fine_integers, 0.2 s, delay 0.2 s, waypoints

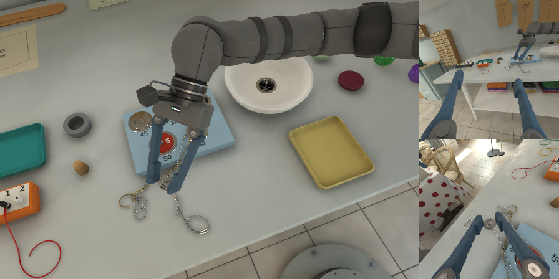R 631 -57 74, 10 75 -65, 97 -21 -9, 30. L 489 322 147, 77 -64 -7, -62 -70 -35, 124. Camera 472 110 572, 18 -47 -86, -96 -28 -4
63120,-5704,7422,-19191,-14788,-7852,3021,48926,32213,14729,18569,-10808,19751,12400

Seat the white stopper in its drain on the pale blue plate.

59580,-15054,13422,-20754,-12951,-9218,2022,48928,32201,14723,18578,-10808,19750,12400
